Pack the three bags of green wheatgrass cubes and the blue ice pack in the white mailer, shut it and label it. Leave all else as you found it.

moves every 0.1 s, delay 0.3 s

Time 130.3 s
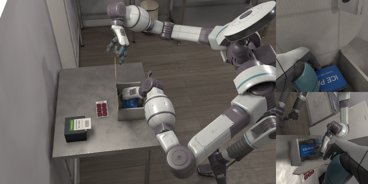C545 R461754582455586478562513423064t521500654i521616655m508554593e542765659 L483810545497592539600500508050t522490653i521395655m508445580e539769414

Rt500510500i500490500 L500478500
Rt500509500i500490500 L500469500t500504500i500495500m500500501e494483500
Rt500509500i501490500 L500466500t500505500i500493500m500501507e493480500
Rt500508500i500495500 L500468500i500495500m500502509e494482500
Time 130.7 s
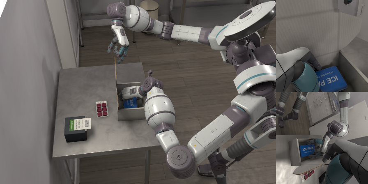C545 R461754582455586478562512423045t522513654i521603655m508554593e542765659 L483806545496592539600500508053t522492653i521393655m508445580e538767414

Rt500502500i500495500 L500477500m500501509e496488500
Rt500503500 L500487500m500499506e498493500
Rt500501499i500496499 Lm500499504e499497500
Rt500508499i501491499m500500497
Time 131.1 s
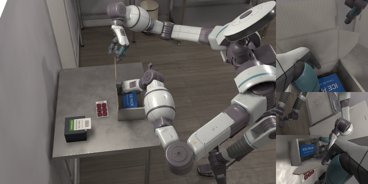C545 R461754582455586478562512423030t522523654i522593655m509554593e542765659 L483793545496592539600501508060t522497653i521387655m508447587e536760414

Rt500501500i500499500m500500501
Ri500502500m500500501 L500499499500501500500t499498500i500501500
L502496494499505502500t499494500i500505500
L505493488497510504500t500491500i500508500
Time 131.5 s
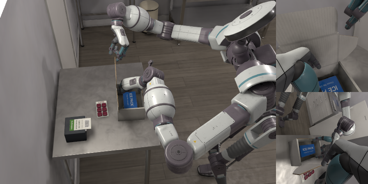C545 R461755582455586478562512423022t521528653i522586654m509554591e542765659 L483791545497592539600500508061t522497653i521387655m508446592e536759414

L507490483495514506500t500490500i500510500
L509488481494516507500t500489500i500510500
L509488480494517507500t500490500i500511500e518483473
L509488479494517507500t500490500i501511500e519482473
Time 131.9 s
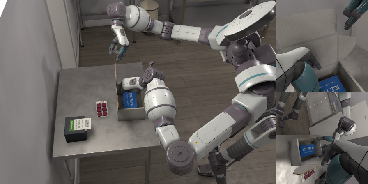C545 R461754582455586478562512423026t521526653i522590654m509554593e542765659 L484789542497593536600504499051t521490653i521394655m508446592e539756408

L508488479494517507500t500492500i500505500e520483474
L509488479494517506500t500498500i500504500e520485476
L509487479495517507500t500498500e522484476
L509489479495517507500i500505499
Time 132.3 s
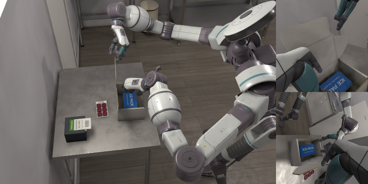C545 R461754582455586478562512423026t521526653i522590654m509554593e542765659 L487785533494596528596514474031t521478653i522407655m508446592e547749397

L508488479494517507500t500499500i500501500
L509488479494517506500t500498500i500502500
L509488480494517506500t500499500i500499500
L509488480494517506500
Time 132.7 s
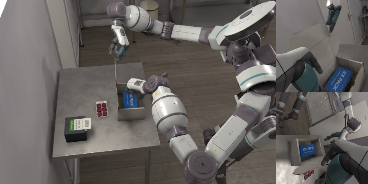C545 R461754582455586478562512423026t521526653i522590654m509554593e542765659 L491780524490597522584520450027t521475653i522411654m508446592e555743388

L508489479494517507500
L507489479494517507500
L506489481494517506500
L504489483494517506500
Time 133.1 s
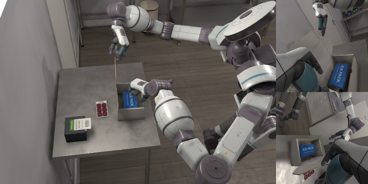C545 R461754582455586478562512423026t521526653i522590654m509554593e542765659 L495775515485597517567522429026t521474653i522410654m508446592e564738380

L501490486494517507500
L498490488493517507500e505493496
L495490490493517507500e500492500
L492491492493517506500
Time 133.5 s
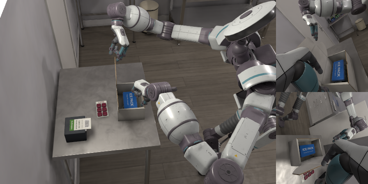C545 R461754582455586478562512423026t521526653i522590654m509554593e542765659 L496770507479597513545521413026t521474653i522410654m508446592e571735376

L490492494494518506500
L487492496494518507500
L483492498494517507500
L481493501493516507500
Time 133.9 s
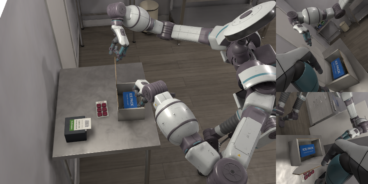C545 R461754582455586478562513423026t521526653i522590654m509554593e542765659 L494766503472595510520516403026t521474653i522410654m508446592e569733377

L479493503493517507500
L477493504493517507500e478497515
L476493504494517507500e477495518
L476493504494517507500
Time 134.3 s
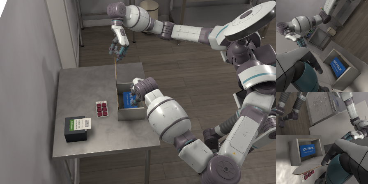C545 R461754582455586478562513423026t521526653i522590654m509554593e542765659 L487763503464593510494509401026t521474653i522410654m508446592e562733381

L476492504494517508500
L477495504493516507500
L480494503494514506500
L484495503495511505500
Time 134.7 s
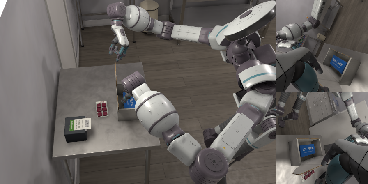C545 R461754582455586478562513423026t521526653i522590654m509554593e542764659 L476759505458590513469499405026t521474653i522410654m508446592e553732389

L491497501497506503500
hold
hold
hold
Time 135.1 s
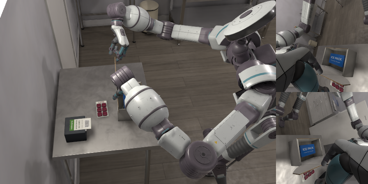C545 R461755582455587478562512423026t521526653i522590654m509554593e542764659 L468757506453587515452489413026t521474653i522410654m508446592e547732395

R499500500
R498500500 L498501500 B499500500
R496500500 L495501500 B497500500
R494500500 L493500500 B494500500
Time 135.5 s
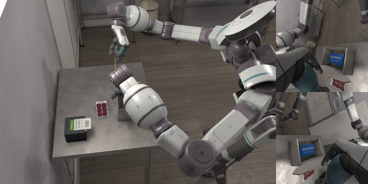C545 R461754582455586478562513423026t521526653i522590654m509554593e542764659 L468757506453587514451488413026t521474653i522410654m508446592e547732395

R492499500 L492499500e497497503 B491500500
R490499500 L491499499500500501500 B489500500
R489500499 L489499499 B487500500
R486500499 L487500500 B486500500
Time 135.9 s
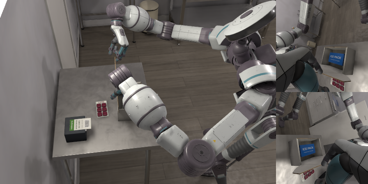C545 R461755582455587478562512423026t521526653i522590654m509554593e543764657 L468758506453587514451488413026t521474653i522410654m508446592e548731396

R485500499 L484500500 B485500500
R484500500 L484500500 B484500500
R484500499 L484500499 B484500500
R485499499 L485500499 B484500500
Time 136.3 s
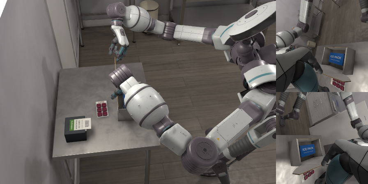C545 R461754582455587477562512423026t521526653i522590654m509554593e545763654 L468757506453587514451488414026t521474653i522410654m508446592e551731399

R486499499 L486500499e494497507 B485500500
R486501500 L486500499e495496506 B486500500
R487501499 L487499500 B488500500
R489501500 L489501500 B490500500
